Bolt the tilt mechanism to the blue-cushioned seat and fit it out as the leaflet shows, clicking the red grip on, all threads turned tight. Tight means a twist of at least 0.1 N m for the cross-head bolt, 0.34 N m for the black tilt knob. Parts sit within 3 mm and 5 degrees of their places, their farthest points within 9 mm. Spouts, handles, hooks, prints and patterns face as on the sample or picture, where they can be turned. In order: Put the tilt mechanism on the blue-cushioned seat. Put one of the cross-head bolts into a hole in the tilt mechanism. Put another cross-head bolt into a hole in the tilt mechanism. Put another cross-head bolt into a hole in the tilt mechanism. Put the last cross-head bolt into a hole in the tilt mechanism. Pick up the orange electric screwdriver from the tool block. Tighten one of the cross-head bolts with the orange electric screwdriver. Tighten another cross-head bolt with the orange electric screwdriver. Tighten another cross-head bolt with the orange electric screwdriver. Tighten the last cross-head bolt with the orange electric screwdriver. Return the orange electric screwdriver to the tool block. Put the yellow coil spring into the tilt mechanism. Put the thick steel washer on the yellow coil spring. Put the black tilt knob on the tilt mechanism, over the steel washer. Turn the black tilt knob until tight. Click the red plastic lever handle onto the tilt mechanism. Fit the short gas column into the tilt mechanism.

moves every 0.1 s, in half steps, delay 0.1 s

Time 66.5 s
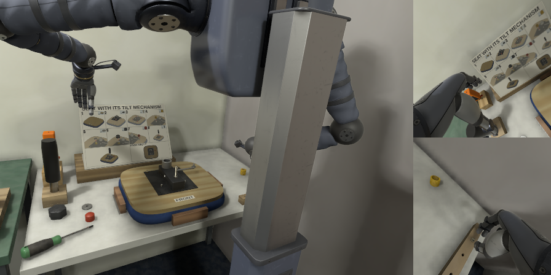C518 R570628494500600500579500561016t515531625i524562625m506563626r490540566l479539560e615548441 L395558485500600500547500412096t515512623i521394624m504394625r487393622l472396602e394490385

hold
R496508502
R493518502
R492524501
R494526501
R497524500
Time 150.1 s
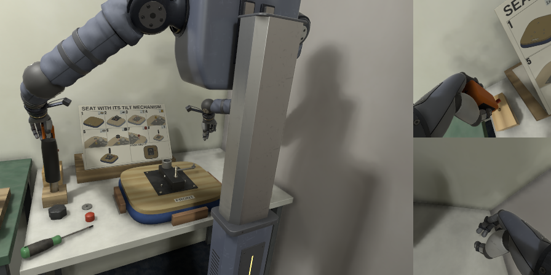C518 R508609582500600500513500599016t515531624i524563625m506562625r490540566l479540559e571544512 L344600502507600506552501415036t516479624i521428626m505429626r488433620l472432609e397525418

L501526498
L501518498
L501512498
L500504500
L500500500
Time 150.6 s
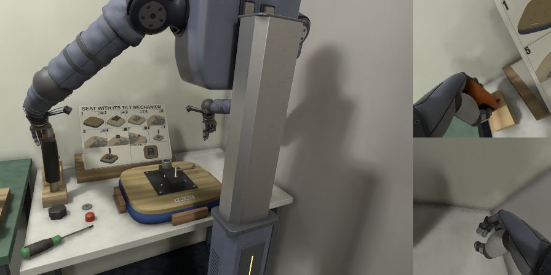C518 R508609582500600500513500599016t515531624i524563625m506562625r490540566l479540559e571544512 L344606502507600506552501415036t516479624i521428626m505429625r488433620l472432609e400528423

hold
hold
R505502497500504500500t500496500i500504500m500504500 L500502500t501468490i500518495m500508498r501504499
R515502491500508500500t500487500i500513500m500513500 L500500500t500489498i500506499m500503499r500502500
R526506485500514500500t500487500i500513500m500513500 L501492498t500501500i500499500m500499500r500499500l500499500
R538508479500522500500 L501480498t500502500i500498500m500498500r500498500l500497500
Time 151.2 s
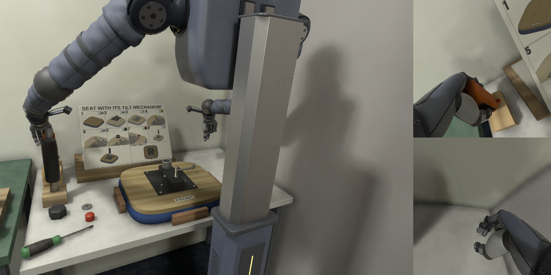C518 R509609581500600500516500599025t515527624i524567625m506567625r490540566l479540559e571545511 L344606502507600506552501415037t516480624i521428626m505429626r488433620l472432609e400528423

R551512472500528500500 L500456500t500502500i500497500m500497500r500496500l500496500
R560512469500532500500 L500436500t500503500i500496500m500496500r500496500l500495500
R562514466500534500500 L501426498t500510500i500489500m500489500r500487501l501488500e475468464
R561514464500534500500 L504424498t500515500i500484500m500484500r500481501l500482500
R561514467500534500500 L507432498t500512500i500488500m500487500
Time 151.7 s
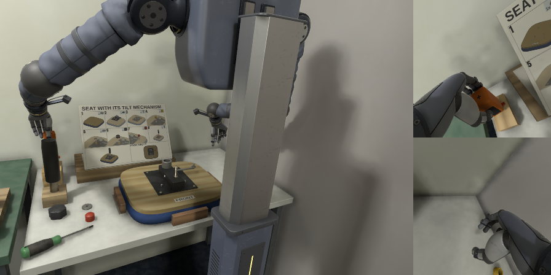C518 R523612573500600500542500591043t515518624i524576625m506576625r490540566l479540559e578548504 L344594502506600506552501415048t515485624i521422626m504423626r488427621l472425609e396523416

R561514467498534499500e523506475 L517446496t500506500l500492499
R561514467500534497500e522504477 L535458492499500502500r500497500l500496499
R561514467501534498500 L556468489497500503500
R562516466500534500500 L575474484495500503500r500499500
R562514466500534500500 L588474482493500505500
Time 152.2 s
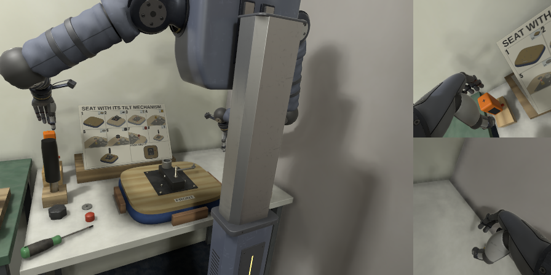C518 R540616564500600500569499572043t515518624i524576625m506576625r490540566l479540559e584550496 L351580500505600504553501415072t515497625i521410626m504410626r488410621l472408608e393517405

R559514466500536500500 L582476482495500506500
R558514467498534499500 L568480486496500505500
R553514471498530499500 L546488491
R543514476500524500500 L527494496
R530520483500518500500e508500491 L511498499498502499500
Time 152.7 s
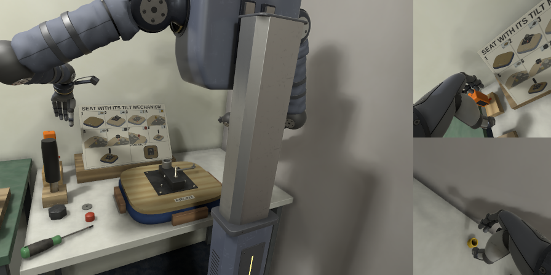C518 R556620555500600500588500547043t515518624i524576625m506576625r490540566l479540559e589551488 L371574496500600500553500415072t515497625i521410626m504410626r488410621l472408608e393514395

R519526490500512500500 L503498500
R508524496
R501518498 L500500500
hold
R500502500
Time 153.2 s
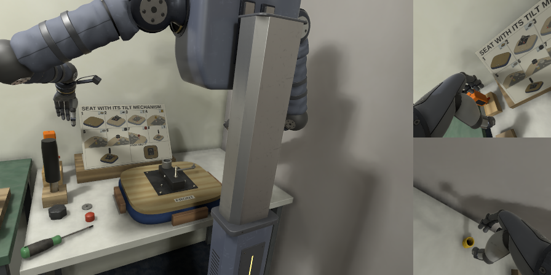C518 R561626552500600500592500538043t515518624i524576625m506576625r490540566l479540559e589552486 L372573495500600500552500415072t515497625i521410626m504410626r488410621l472408608e393513395

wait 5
L500500500
hold
hold
R500510500
R499522502
R497538503
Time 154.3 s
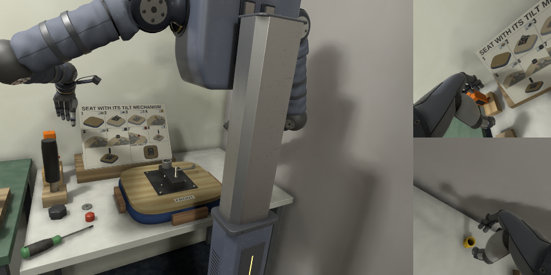C518 R561628552500600500592500538043t515518624i524576625m506576625r490540566l479540559e589552486 L372574495500600500552500415072t515497625i521410626m504410626r488410621l472408608e393514395

R497548503
R499542502
R500532500
R500524497 L500500500
R500518500
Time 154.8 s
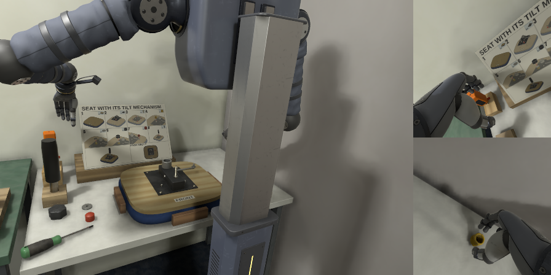C518 R561639553500600500592500538043t515518624i524576625m506576625r490540566l479540559e583553487 L372574495500600500552499415072t515497625i521410626m504410626r488410621l472408608e393514395

R500510500
hold
hold
Rt500505500i500496500m500496500
Rt500506500i500495500m500495500
Rt500506500i500495500m500495500
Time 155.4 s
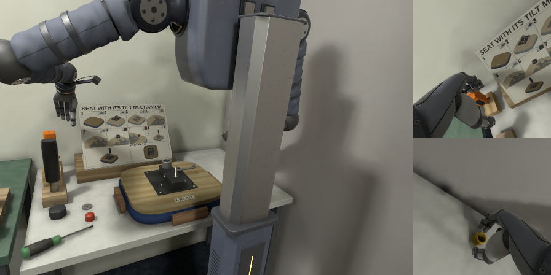C518 R561640553500600500592500538042t515518624i524576625m506575625r490540566l479540559e582553487 L372574495500600500552499415072t515497625i521410626m504410626r488410621l472408608e393514395

Rt500505500i500495500m500495500
Rt500504500i500495500m500495500
Rt500504500i500495500m500495500
Rt500504500i500495500m500495500
Rt500504500i500495500m500495500
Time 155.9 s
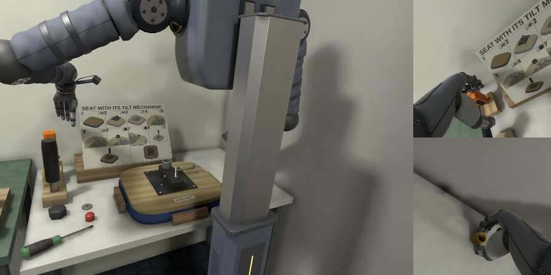C518 R561640553500600500592500538026t515526624i524567625m506567625r490540566l479540559e582553487 L372574495500600500552499415072t515497625i521410626m504410626r488410621l472408608e393514395

Rt500501500i499499500m500499500
Rt500507498i499498499m500498498r500500499
Rt501513496i499496498m500496497r500500497l500500498
Rt501515495i499493498m500494497
Rt501513496r500500497l501500497
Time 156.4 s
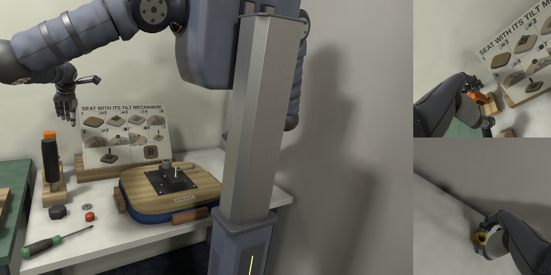C518 R561640553500600500592500538022t515528624i524566625m506565625r490540565l479540559e582553487 L372574495500600500552499415072t515497625i521410626m504410626r488410621l472408608e393514395

Ri499492498m500493498r500500497
Rl501501498
Rr500500497l500500498
hold
R500498500t501513497r500501497l500500498
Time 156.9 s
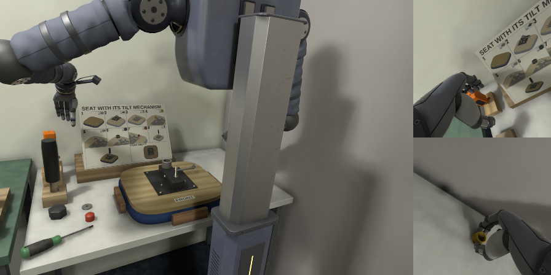C518 R561640553500600500592500538021t515529624i524565625m506565625r490540561l479540555e582553487 L372574495500600500552499415072t515497625i521410626m504410626r488410621l472408608e393514395

R500488500
R498476499r500501498l500501498
R492460494500496500500
R483446486500490500500r500501498l500501498e532492490
R469448472498482499500
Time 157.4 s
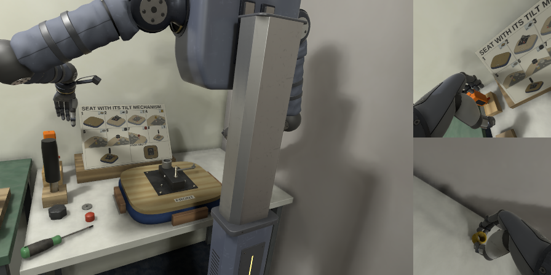C518 R560635552500600500592500539021t515529624i524565625m506564625r490541558l478541552e584553486 L372574495500600500552499415072t515497625i521410626m504410626r488410621l472408608e393514395

R456458459498474499500
R445466450500468500500r500502499
R437470445500466500500
R432474441500464500500e508500484
R433474442500464500500
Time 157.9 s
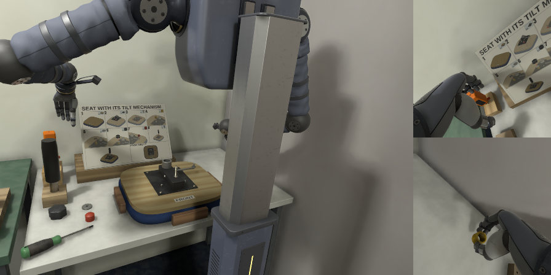C518 R547623541501600500579499561021t515529624i524565625m506564625r490543556l478541551e590552480 L372574495500600500552499415072t515497625i521410626m504410626r488410621l472408608e393514395

R435472444500464500500
R433472442499464502500
R435474441499464502500
R436474442500464500500e494504498
R435472444500462500500e490504502
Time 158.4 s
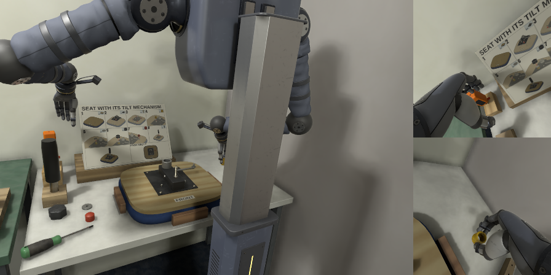C518 R528616524500600500553500585021t515529624i524565625m506564625r490543556l478541551e590553476 L372574495500600500552499415072t515497625i521410626m504410626r488410621l472408608e393514395

R434472445500462500500e486504499
R433472442499464502500e481506498
R435472441499464502500e478506498
R436472442500464500500e476508498
R435472444500464500500e472508500
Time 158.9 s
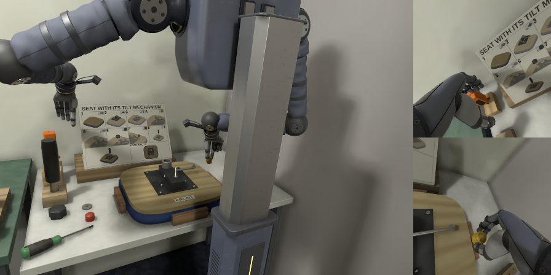C518 R510608508501600500520500598021t515529624i524565625m506564625r490543556l478541551e586554476 L372574495500600500552499415072t515497625i521410626m504410626r488410621l472408608e393514395

R435474444499464502500e469508500
R433472442499464502500e466506500
R433472442500464500500e460506501
R435472444500464500500e459506500
R441474449499466502500e463506501
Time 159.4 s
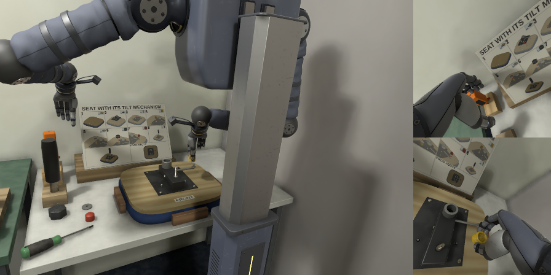C518 R492600492501600501486499599021t515529624i524565625m506564625r490543556l478541551e576557476 L372574495500600500552500415072t515497625i521410626m504410626r488410621l472408608e393513395

R449480455499470502500e466504500
R463494467500478500500e474502500
R477508478500488500500e484500500
R489516491499494502500e494500501
R497516497
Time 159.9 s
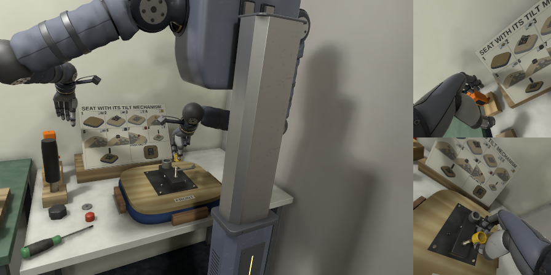C518 R479597482501600501463499593021t515529624i524565625m506564625r490543556l478541551e568557476 L372574495500600500552500415072t515497625i521410626m504410626r488410621l472408608e393513395

hold
hold
hold
R501512498
R501528498
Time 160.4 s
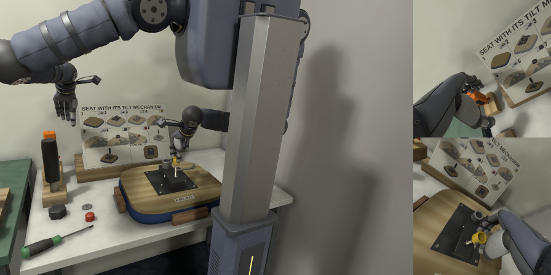C518 R479600481500600500462500592021t515529624i524565625m506564625r490543556l478541551e568558476 L372574495500600500552499415072t515497625i521410626m504410626r488410621l472408608e393514395

R501542498
R503552500
R501548498
R501540498
R500528500e496500505
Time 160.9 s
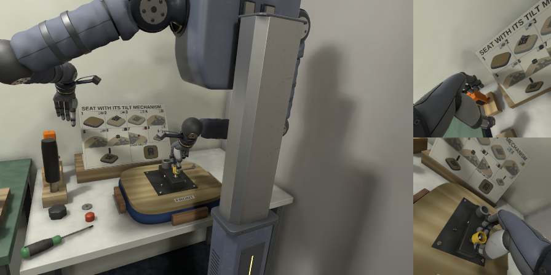C518 R479611481500600500462500592021t515529624i524565625m506564625r490543556l478541551e569558475 L372574495500600500552499415072t515497625i521410626m504410626r488410621l472408608e393514395

R500518500
R500510500
hold
hold
hold
Lt499501500i499498500m500506498r500501500
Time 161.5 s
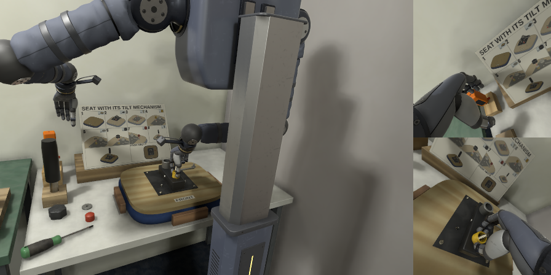C518 R479615481500600500462500592021t515529624i524565625m506564625r490543556l478541551e568558475 L372574495500600500552500415072t515497625i521410626m504410626r488410621l472408608e393514395

Lt500506500i498493500m500523490r500516497l501508502
Lt500511500i496488499m501538473r501542479l504532499
Lt500513499i495487498m501538460r502545459l507552479
Lt500510498i498492498m499523462r503531450l505544455
Lm500510475l502521456
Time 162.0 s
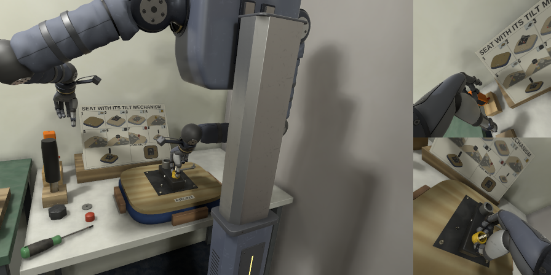C518 R479615481500600500462500592021t515529624i524565625m506564625r490543556l478541551e568558475 L372574495500600500552500415070t515509624i518397625m505451592r489455591l478452599e393514395

Li498498499
Li498498499m501501496r500500496l500497491
Lm501500498l500499496
hold
Ll501500498
Ll501500499
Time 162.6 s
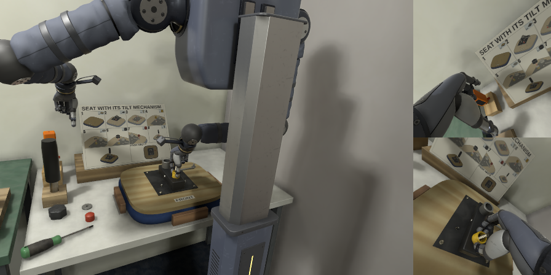C518 R479615481500600500462500592021t515529624i524565625m506564625r490543556l478541551e568558475 L372574495500600500552500415071t515513623i515396624m506456574r490460567l479461560e393514395

hold
hold
hold
hold
hold
hold
hold
hold
hold
hold
hold
hold
hold
hold
Rm500495498
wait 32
Rt500508498i499496499m500497499 L510508500500496500500t500488502i500507501
R502502501t500501500i500499500m500499500 L523518498500492500500t500484501i500512501
R502492501t500499500i500501500m500501500 L539534493500486500500t500484498i500512500
R503478500t500498500i500503500m500503500 L553548489500478500500t500489493
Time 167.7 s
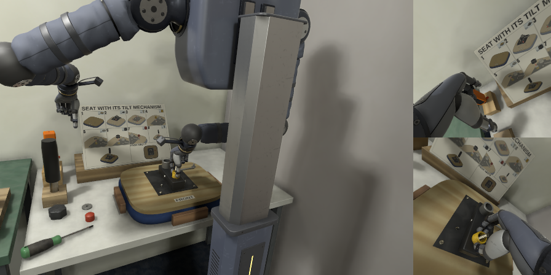C518 R479615481500600500462500592022t515528624i524565625m506565625r490543556l478541551e568558475 L374576495501600500555499416058t515503624i515403626m506456574r490460566l479461559e394515395

R502456501t500497500i500504500m500504500 L564560483500472500500t501488485i500508489
R502440504t500494500i500506500m500507500r500499501l500499501 L567568475500470500500t501490485i501512482
R507438516500504500500t500493500i500507500m500507500r500499502l501498503e501498511 L562574468499468502500t500495491i501510484
R513446534501510498500r500498506l501498505 L556576463499468502500t500497495i500502492
R521464559501516498500r500499504 L547576459500468500500t499499500i499500501
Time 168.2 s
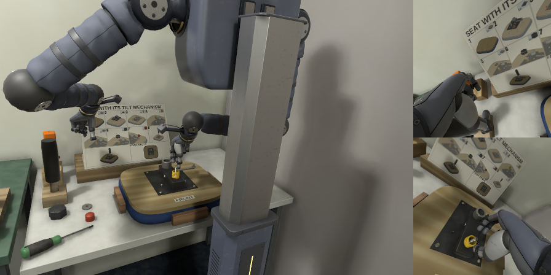C518 R480603482500600500463500593035t515522624i524572625m506572625r490542557l478540552e569557476 L391593489501600500574499433031t516485608i516422610m506456574r490460566l479461559e405529393

R529480578500522500500m500501500r500499507 L537574452500468500500t500494498i500504500m500500498r500500498l500500499e551538482
R534488590500526500500r500499505l500500502 L527574445500468500500t500499500i501502499m499500500r500500499l500499500e548530480
R536492597500528500500 L521574440500468500500t500496499i501505497m500500498r500500498l500499499e549528478
R537492600500528500500l500500502 L514574433500468500500t500502500i500498499m500500501r500500501l500500501e546524479
R538492601500526500500r500500501 L505572431499468502500e542518478
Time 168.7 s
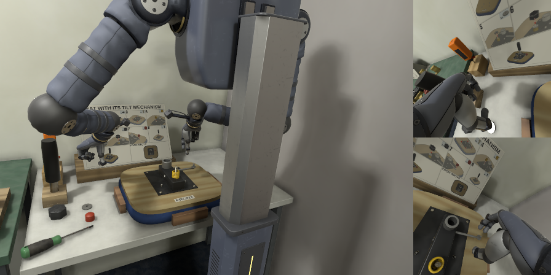C518 R488597504500600500483500599040t515519624i524575625m506574625r490540565l478539557e573556482 L400613475501600500591499459026t516481607i516425608m506456573r490460565l479460559e419540387

R539492600500526500500l500500502 L496566432499470502500
R538494599501528498500 L493560440500476500500
R537492600501528498500e500490534 L493552455500484500500
R537492600500528500500e499488538 L496546471500490500500
R538492601500528500500e496488536 L496532486500494500500
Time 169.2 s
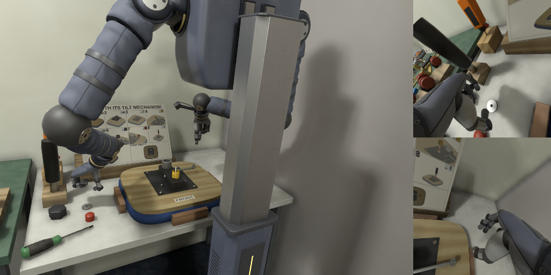C518 R498595532500600500509500600040t515519624i524575625m506574625r490540566l478539559e575554491 L400631458501600500598500482029t516483607i516423607m506456574r490460566l479461560e428543383

R538492601501528498500e492488535 L500520497
R538492599501528498500e489488535 L500508503
R538492596500526500500e486486535
R532492586502524501500e486486533
R525494570503520500500
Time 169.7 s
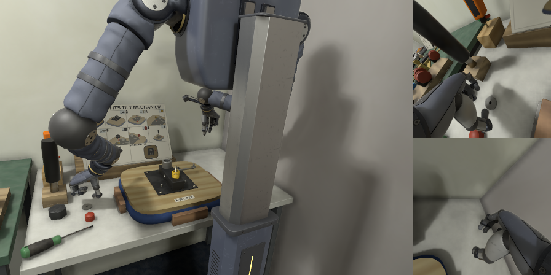C518 R509593560500600499535501594040t515519624i524575625m506574625r490540566l478539559e573550501 L399636457501600500599500485029t516483607i516422607m506456574r490460566l479461560e430545384

R517496545500512500500
R510496526500506500500
R504498511
hold
hold
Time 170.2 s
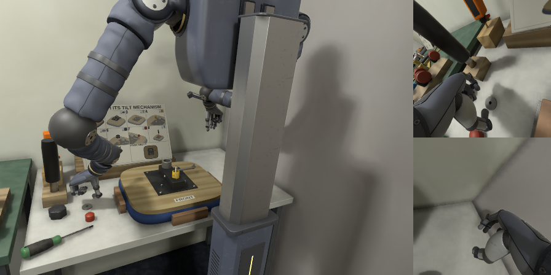C518 R513591571500600500545500589040t515519624i524575625m506575625r490540566l478539559e571548506 L399636457501600500599499485029t516483607i516422607m506456574r490460566l479461560e430545384

L500514497
L501530498
L501538498
L502540501
R500500500500502500500 L500532500
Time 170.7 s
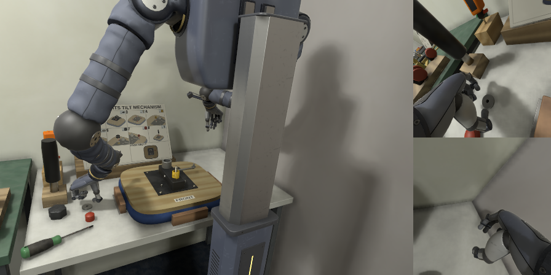C518 R513592571500600500545500589040t515519624i524575625m506575625r490540566l478539559e571548506 L399641457501600500599499485029t516483607i516422607m506456574r490460566l479461560e432547387

L500522500
L500510500
hold
L500500500
hold
hold
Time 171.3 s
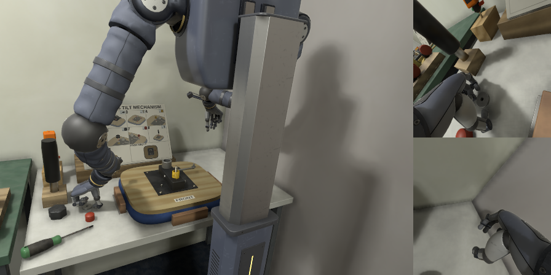C518 R513592571500600500546500589040t515519624i524575625m506575625r490540566l478539559e570548506 L399647457501600500599499485029t516483607i516422607m506456574r490460566l479461560e434549390

L500500500
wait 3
L500502500
Lt501495499i501504500
Lt501494499i501505500
L500498500
Li500505500
Li500505500
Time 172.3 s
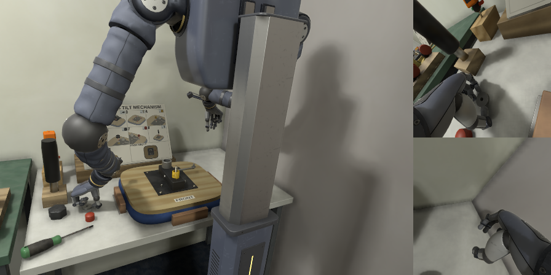C518 R513592571500600500546500589040t515519624i524575625m506575625r490540566l478539559e570548506 L399647457501600500599499485021t517478606i517427607m506456574r490460566l479461560e434549390

Li500505500
Lt499504500i500505500
Li500505500
Li501505500
Li501505500
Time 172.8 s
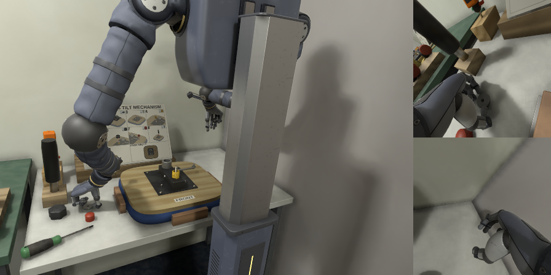C518 R513592571500600500546500589040t515519624i524575625m506575625r490540566l478539559e570548506 L399647457501600500599499485020t516480606i517434608m506456574r490460566l479461560e434549390

Lt500501500i500505500
Li500505500
Lt500498500i500501499r500500499l500500499
L500502500t500495500i500503498m500500497r500500497l501500497
hold
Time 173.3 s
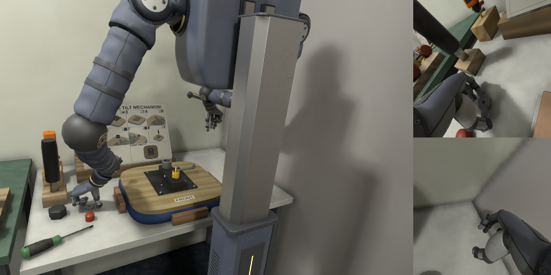C518 R513592571500600500546500589040t515519624i524575625m506575625r490540566l478539559e570548506 L399647457501600500599500485020t516482606i518438609m506456574r490460566l478461560e434549390

Lt500496499i501505498m500500497r500500497
R500500500 L500502500m500500497r500500497l500500497
Lm500500497r500500497
hold
Lm500500497r500499497l500499498
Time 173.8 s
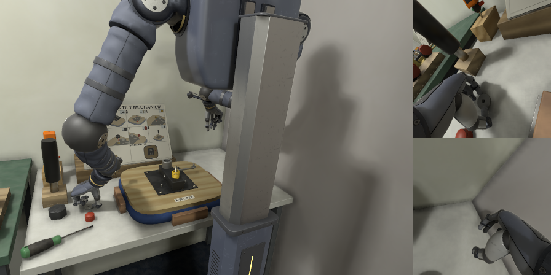C518 R513592571500600500546500589040t515519624i524575625m506575625r490540566l478539559e570548506 L399647457500600500599500485018t517479607i518436609m506456569r490460561l479461555e434549390

hold
hold
Lm500499498r499499499l500499499
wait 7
L501494498
L503482500
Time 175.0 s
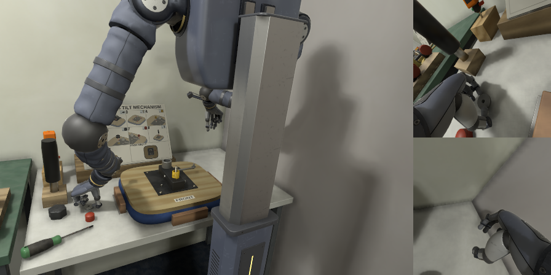C518 R513592571500600500546500589040t515519624i524575625m506575625r490540566l478539559e571548506 L399647457500600500599500485019t517479607i518436609m506455565r490459558l478459553e434549390

L507460504500502500500
L521444507500506500500
L539442512500512500500
L558448517500516500500
L575454523500520500500e503494484
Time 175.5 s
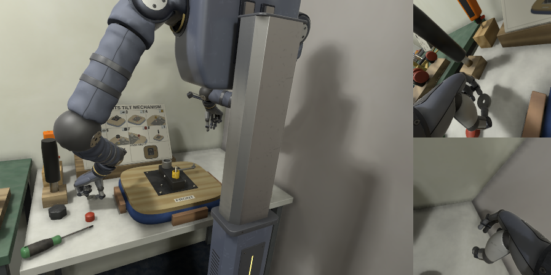C518 R513592571500600500546500589040t515519624i524575625m506575625r490540566l478539559e571548506 L404636458501600500598499480019t517479607i518436609m506455565r490459558l478459553e433546384

L585458526500524500500e505498491
L588460529500526500500e512504495
L591462528500526500500t498498498r500499499e517506498
L591462528500526500500e517508504
L588460529500524500500e518510507
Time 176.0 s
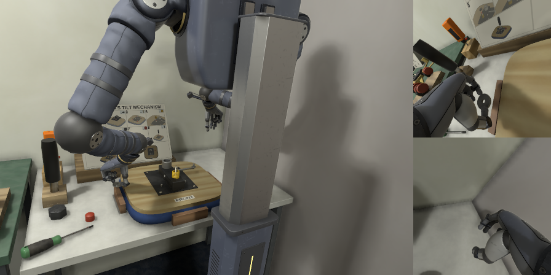C518 R513592571500600500546500589040t515519624i524575625m506575625r490540566l478539559e571548506 L427624465500600500591500459019t516479607i518436609m506455565r490458558l478459553e435546381

L590460530500524500500e520512511
L590460530500526500500e521514515
L591460528500526500500e523514516
L589460527500524500500
L589462527498524499500
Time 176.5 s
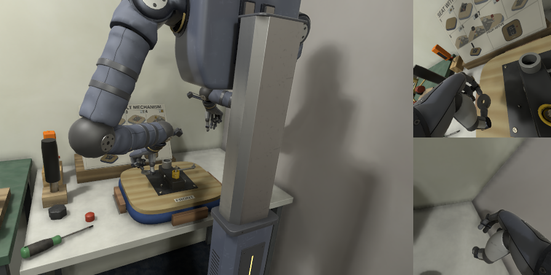C518 R513592571500600500546500589040t515519624i524575625m506575625r490540566l478539559e571548506 L452613473499600500579500438019t515479607i518436609m506455565r490458557l478459552e441549384

L586462527498524499500
L578466525501522498500
L566474521501518498500e519512524
L545492514500514500500
L526508509500508500500
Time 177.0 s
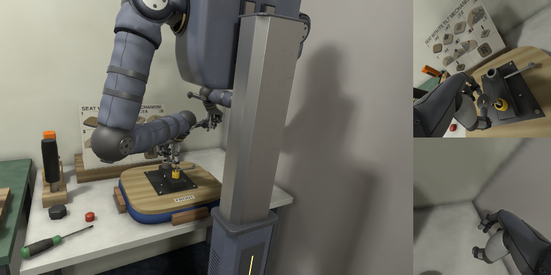C518 R513592571500600500546500589040t515519624i524575625m506575625r490540566l478539559e571548506 L475603480500600500564500423019t515479607i518436609m506455565r490458557l478459552e450553391

L512516505
L503514500
L500508500
hold
hold
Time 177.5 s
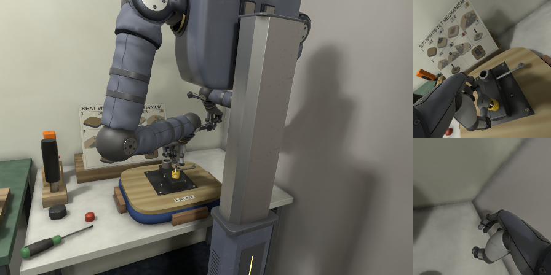C518 R513592571500600500546500589040t515519624i524575625m506575625r490540566l478539559e571548506 L478606481500600500561500421019t515479607i518436609m506455565r490458557l478459552e451554392

hold
L498502499507502498500
L498504499511502496500
L501506498508500496500
L500508500507500498500
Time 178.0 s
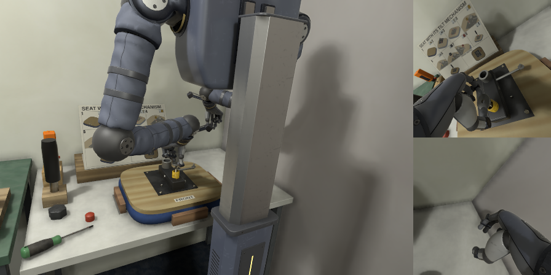C518 R513592571500600500546500589040t515519624i524575625m506575625r490540566l478539559e571548506 L478607482502600505561503420019t515479607i518436609m506455565r490458557l478459552e450553391

L500510500
L500512500
L500516500
L500520500
L500520500
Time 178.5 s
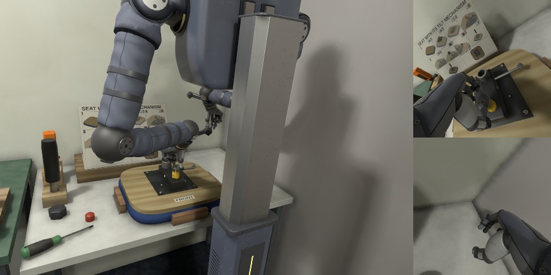C518 R513592571500600500546500589040t515519624i524575625m506575625r490540566l478539559e571548506 L478611482502600507561504421019t515479607i518436609m506455565r490458557l478459552e449553390

L500516500
L500508500
hold
hold
Lt501498499i501504498
Lt500499500i500502500
